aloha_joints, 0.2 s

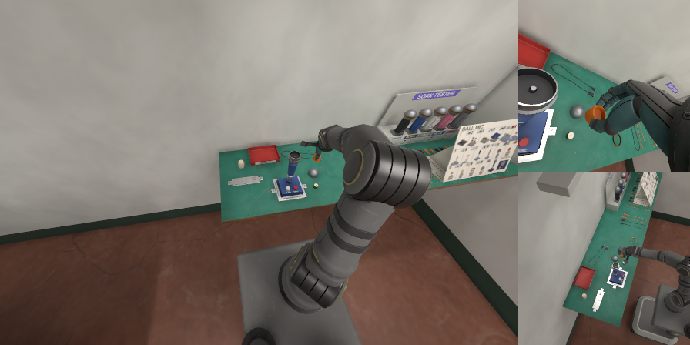R joints 48 16 25 110 -34 21 36, 493 -209 1016, 0 0 -100, 83 -55 0, 25, tips 13 21 104, 20 57 105, 6 58 105. Torso joints 591. Base. Camera 14 144 1558, 62 -12 -78, -18 -98 0
[0.834, 0.286, 0.434, 1.925, -0.589, 0.361, 0.624, 0.31, 0.013, 0.021, 0.104, 0.020, 0.057, 0.105, 0.006, 0.058, 0.105, 0.591, 0.000, 0.000, 0.000]

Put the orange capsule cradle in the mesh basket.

[0.950, 0.208, 0.645, 1.920, -0.347, 0.422, 0.306, 0.12, 0.014, 0.028, 0.103, 0.019, 0.054, 0.104, 0.006, 0.055, 0.104, 0.591, 0.000, 0.000, 0.000]
